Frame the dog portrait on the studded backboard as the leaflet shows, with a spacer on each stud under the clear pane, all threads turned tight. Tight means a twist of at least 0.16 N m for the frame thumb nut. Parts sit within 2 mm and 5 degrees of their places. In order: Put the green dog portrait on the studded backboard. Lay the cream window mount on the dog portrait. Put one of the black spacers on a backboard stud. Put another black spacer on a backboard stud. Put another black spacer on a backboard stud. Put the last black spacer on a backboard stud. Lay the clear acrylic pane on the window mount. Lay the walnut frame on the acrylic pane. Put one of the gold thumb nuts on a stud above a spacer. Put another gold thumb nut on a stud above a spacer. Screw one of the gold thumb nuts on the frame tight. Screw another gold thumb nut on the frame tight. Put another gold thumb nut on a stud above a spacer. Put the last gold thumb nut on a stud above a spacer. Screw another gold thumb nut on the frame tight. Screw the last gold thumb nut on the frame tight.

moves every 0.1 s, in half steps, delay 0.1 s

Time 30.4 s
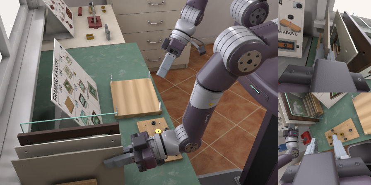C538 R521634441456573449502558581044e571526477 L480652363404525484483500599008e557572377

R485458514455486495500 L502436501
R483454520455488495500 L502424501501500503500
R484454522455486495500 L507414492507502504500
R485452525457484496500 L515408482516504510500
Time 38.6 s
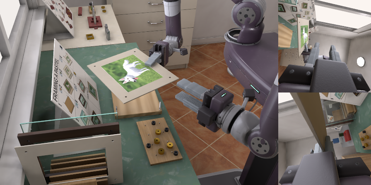C538 R512641465447503415505600500008e541571516 L528605385431499573500400499030e584539356

R511590567504534495500
R514590566504534495500
R514586564503532497500
R514568551503528497500
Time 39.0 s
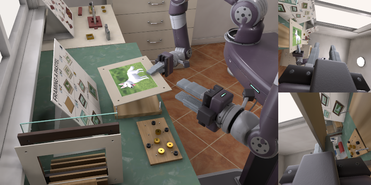C538 R514661479428506431508600501008e547589528 L528605385431500573500400500030e584539356

R511548537503520499500
R506524519503510499500 L503498499
hold
hold
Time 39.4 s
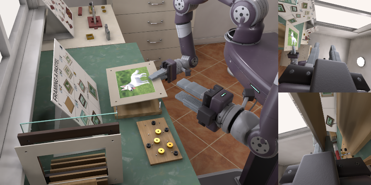C538 R516672487419508442509600501008e553600533 L528605385431500573500400500030e584539356

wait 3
L504498499
hold
R503498499
hold
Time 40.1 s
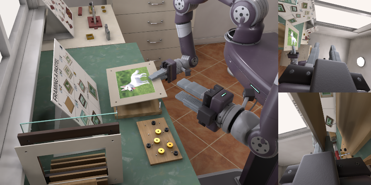C538 R516672488419509442510599501008e553600533 L528605385431499573500400499030e584539356

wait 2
R507508498501500503500
R509516497
R505518497
R497516501
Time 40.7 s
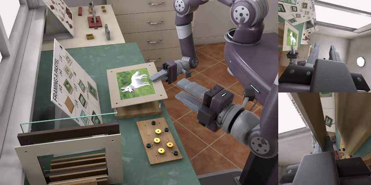C538 R516674487419509442510600502008e554602533 L528605385431499573500400499030e584539356

R495516503
R496518501
R498524499
R502532501
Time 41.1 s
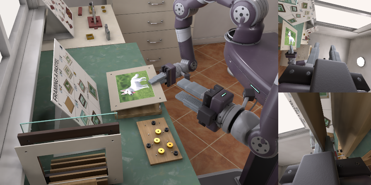C538 R515678488419509442510600502008e553606532 L528605385431500573500400499030e584539356

R502534501
R503530499
R503518499
hold
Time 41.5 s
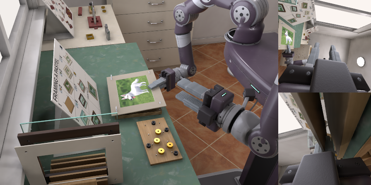C538 R515685488419509442509600502008e554613531 L529604385431500573500400500030e584539356

hold
hold
R503496499499500502510 L494512500489496503500
R504498499499500502507 L483526501477490507500
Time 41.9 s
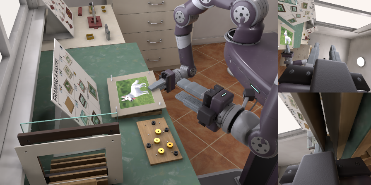C538 R515686488419509442510600502008e554613531 L528605385431500573500400500030e584539356

R519498506 L477534501470486509500
R537498515 L477538501468486508500
R548498520 L477538499468484508500
R552496520 L476538496467484510500
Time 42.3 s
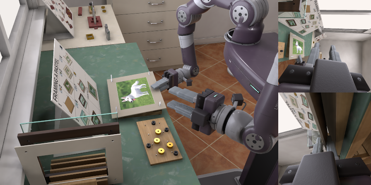C538 R520686490419508442509600502015e558614534 L523612385425510565505403522030e583540359

R551490519 L476536496466484508500
R545478517 L476536496466484508500
R534454511503498499500 L477536494466486508500
R524436504508496496500 L477536492466486508500
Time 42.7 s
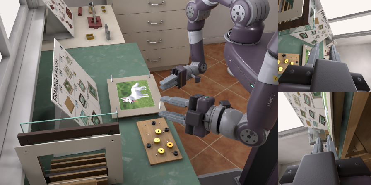C538 R530683494419508442509600502015e569613541 L517621385417520553508411545030e580542362

R515450492520492490500 L475534492466484506500
R511478485533488484509 L478534490466484506500
R508494482538486481500 L478532490466486506500
R506498481535484482500 L478528490466488506500
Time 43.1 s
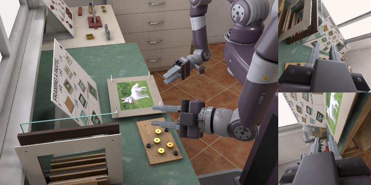C538 R533675492424526441517597520024e570596544 L512628383412527538506425566030e577545367

R504498487523490489500e472456490 L487518494478492503500
Re480486508 Le496502507
R503498499503498499520 L503500499497498501500
R502498494515494494500 L495508496489494503500
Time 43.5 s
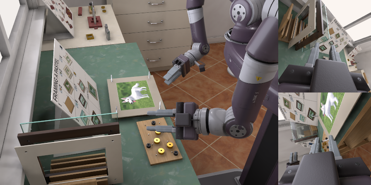C538 R533675490429539441522591534038e565587542 L509631382409529530504435576030e575547370

R502496488530488487500 L485520493475490504500
R499496485538486481500 L480528489466488506500
R497494484541486480500 L480528489465486505500
R496494486540484482500 L480526489466486506500
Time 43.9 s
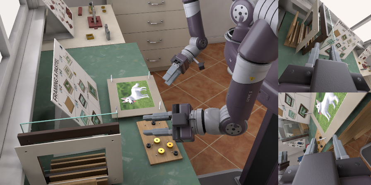C538 R533675488439558446527580554044e558577536 L506636381407531519501450586030e572550373

R498492487540484482500 L482526490466486506500
R499490491540484482500 L484524490465486505500
R499490491540484482500 L486522491465486505500
R498490493540482482500 L486520491465486505500
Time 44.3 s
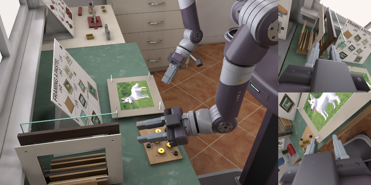C538 R532674486452577458529560575044e550562519 L502641379405530504494470595030e568555379

R500488494542482482500 L484520490465486503500
R501484492541484484500 L485518493469488504500
R499480489539484484500 L489516494475490504500
R499476489538484481500 L497508497484494503500
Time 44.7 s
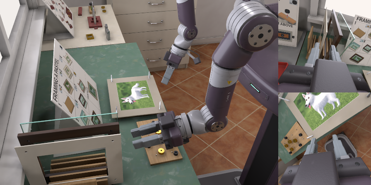C538 R532671485468593481523528593044e548549499 L498646378404526487486496599030e564562385

R498470493539482479500
R495460490527476475500 L503498499
R492452487517474470500
R485452493508476471500
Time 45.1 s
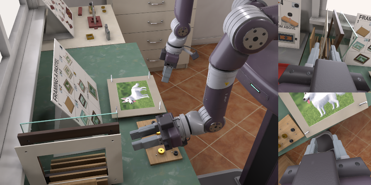C538 R531664483485599499510503599044e553540484 L498647377404524484484500599030e563564387

R486460497502480475500
R494476500499488485500
hold
hold
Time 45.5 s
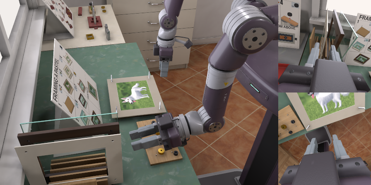C538 R529657482500600500498500600044e553534482 L497647377404524484484500599030e563564387

R502500501
hold
R503504491502502507500 L492502499
R506508477501504515500 L480506496500498500500
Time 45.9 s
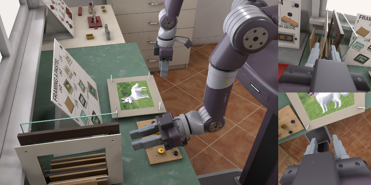C538 R529658482499600500498500600044e553534482 L497647377404524484484500599030e563564387

R508510469501506522500 L475506494
R510506459492508529500 L468508494
R510498451482510534500 L460508493
R504488451470506528500 L456510492
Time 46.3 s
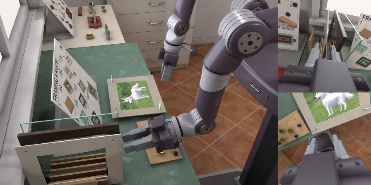C538 R530659474482598498503503600044e560536478 L491649376404524483483500599030e561567387

R493480451459502520500 L452512492
R486474453450498511500 L454512493
R486466461449498508500 L461508495
R489458469449498506500 L480502497
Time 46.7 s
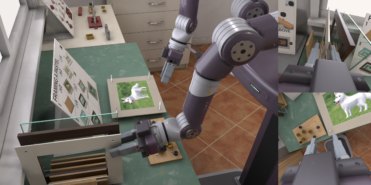C538 R528655465469591471502531595044e557534481 L481652374404524483483500599030e558571386

R489452471450498504500 L496498499500500500470
R486446474451496502500
R483442475451494502500
R477436480449494500500 L500480500
